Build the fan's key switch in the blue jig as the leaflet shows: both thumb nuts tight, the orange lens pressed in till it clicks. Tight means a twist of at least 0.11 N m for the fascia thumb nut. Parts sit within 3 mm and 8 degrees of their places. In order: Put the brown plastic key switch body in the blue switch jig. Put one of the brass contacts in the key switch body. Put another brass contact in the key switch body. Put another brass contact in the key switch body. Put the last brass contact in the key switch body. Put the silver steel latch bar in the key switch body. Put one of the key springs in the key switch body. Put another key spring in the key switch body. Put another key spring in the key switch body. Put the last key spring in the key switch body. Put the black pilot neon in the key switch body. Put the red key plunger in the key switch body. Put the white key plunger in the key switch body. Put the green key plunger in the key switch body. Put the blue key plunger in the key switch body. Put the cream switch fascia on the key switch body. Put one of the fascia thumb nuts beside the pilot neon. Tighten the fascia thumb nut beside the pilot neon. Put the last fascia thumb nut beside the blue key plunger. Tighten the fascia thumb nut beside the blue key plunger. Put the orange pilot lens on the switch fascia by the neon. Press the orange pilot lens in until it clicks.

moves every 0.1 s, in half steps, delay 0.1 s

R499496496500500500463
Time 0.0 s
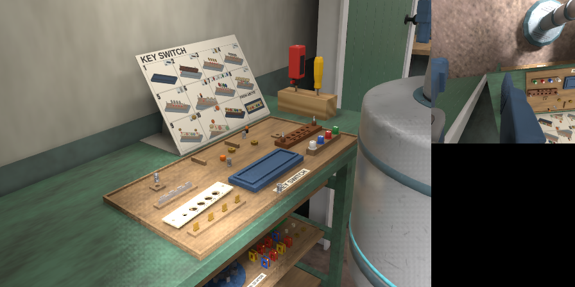C524 R634545500500600500408500460090e608423427

R492498497500494500500
R477498497500486500500
R458500496500472500500
R439502495500456500500
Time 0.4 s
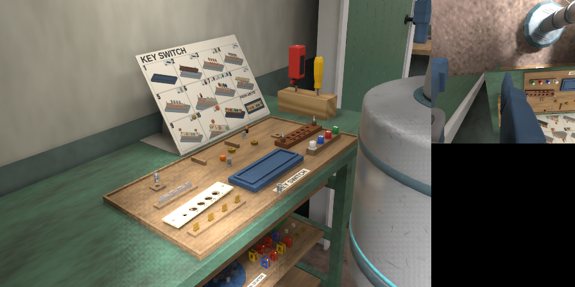C524 R631545500500600500412500453090e607423427

R419504494497440500500
R403506494497428500500
R390506495497420500500
R384506492497416500500
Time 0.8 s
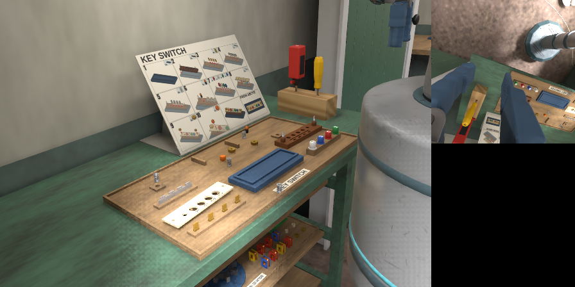C524 R613547499501600498443499418053e599421428

R383508494499414501500
R383510494499414501500
R386512494499414501500
R386514494499416501500
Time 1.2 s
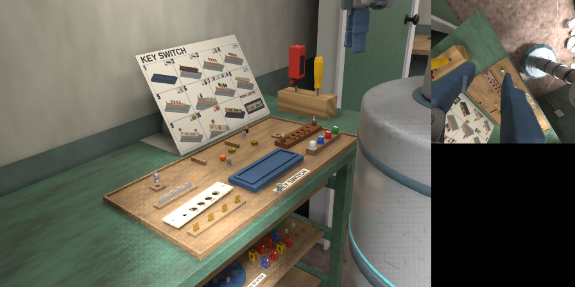C524 R588549498502600498504498400053e587421429

R394516494499424501500
R408516494500434503500
R428518494500446503500
R445518495501458501500
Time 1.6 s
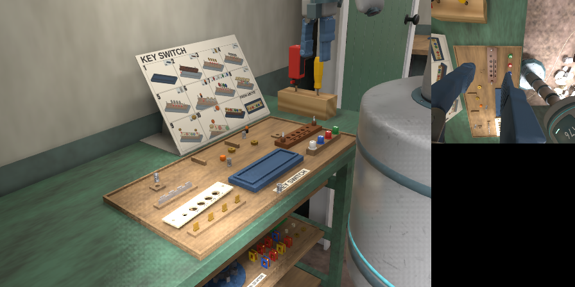C524 R567553498503600498555497417053e575422430

R463518497500472500500
R480514497500486500500
R493510498
R497504497501500501500
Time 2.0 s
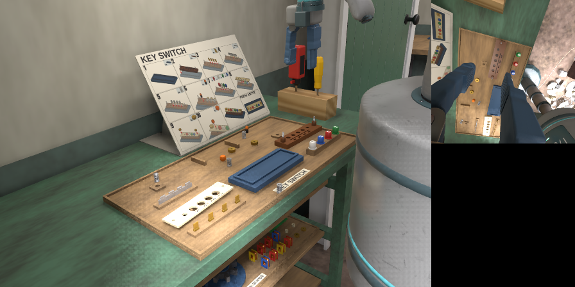C524 R560557498503600499569497428053e570425432

R500498497
hold
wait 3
R499496496
hold
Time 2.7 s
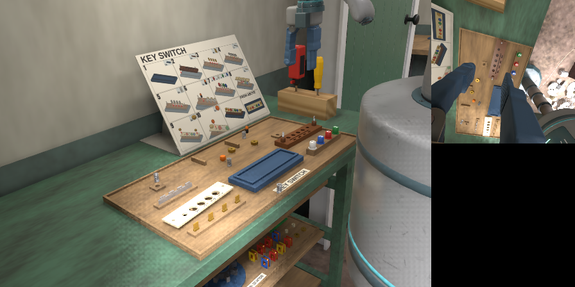C524 R560558498503600499569497428053e570425432

hold
hold
R500498497
R500504497e499512504
R500518497e499524504
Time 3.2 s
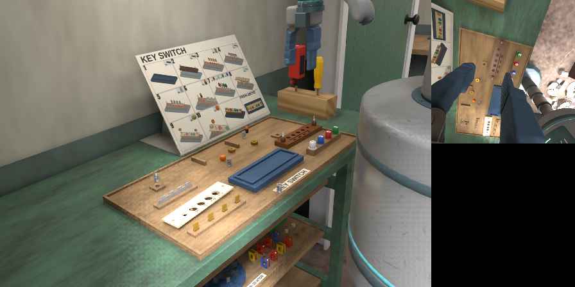C524 R560557497503600499569497428053e570425432

R500532497e499538504
R500542497e498548507
R500548497e497552508
R500544497e498548507
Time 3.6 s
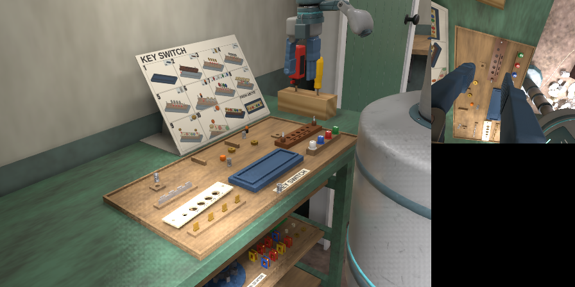C524 R560566497503600499569497428053e570431432

R500540497e499546504
R500536497e500546503
R500540497e499548504
R499538499e499546504
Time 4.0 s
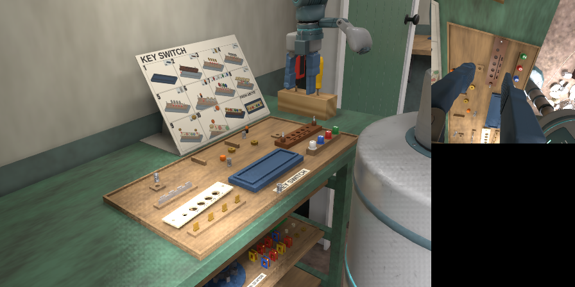C524 R560575497503600499569497428053e570441433

R499538499e499544504
R499536496e499544504
R499538496e499544504
R500536497e499544504
